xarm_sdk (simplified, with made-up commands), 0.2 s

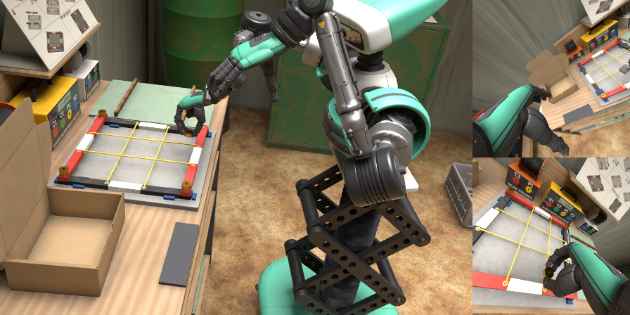R 518 -31 967, 0 -1 -100, 91 -42 0, 17, tips 15 32 124, 23 64 125, 6 64 125, -10 43 56, -22 41 51. L 414 325 1267, 0 0 -100, -100 0 0, 96, tips 15 12 123, 21 -106 124, 4 -106 125, -13 -107 122, -28 -104 102. Base. Camera 519 1203 1701, -10 -83 -55, -99 5 9
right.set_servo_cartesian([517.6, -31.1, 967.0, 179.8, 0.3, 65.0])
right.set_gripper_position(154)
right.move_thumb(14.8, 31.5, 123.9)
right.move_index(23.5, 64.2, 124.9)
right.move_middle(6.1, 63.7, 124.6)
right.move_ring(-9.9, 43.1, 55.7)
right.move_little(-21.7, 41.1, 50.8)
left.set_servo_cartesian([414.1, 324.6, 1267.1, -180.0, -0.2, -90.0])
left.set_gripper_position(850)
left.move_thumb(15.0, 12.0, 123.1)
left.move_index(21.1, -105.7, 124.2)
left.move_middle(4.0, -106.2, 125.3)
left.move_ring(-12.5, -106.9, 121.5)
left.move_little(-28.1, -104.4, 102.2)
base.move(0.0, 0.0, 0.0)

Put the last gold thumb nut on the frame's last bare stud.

right.set_servo_cartesian([516.5, -32.4, 967.9, 179.7, 0.2, 64.9])
right.set_gripper_position(22)
right.move_thumb(15.8, 42.5, 120.8)
right.move_index(22.6, 58.2, 123.2)
right.move_middle(6.4, 58.7, 122.9)
right.move_ring(-10.1, 43.4, 55.5)
right.move_little(-21.3, 41.1, 50.9)
left.set_servo_cartesian([412.8, 323.1, 1268.1, -179.9, -0.2, -90.0])
base.move(-0.3, -0.2, 0.0)
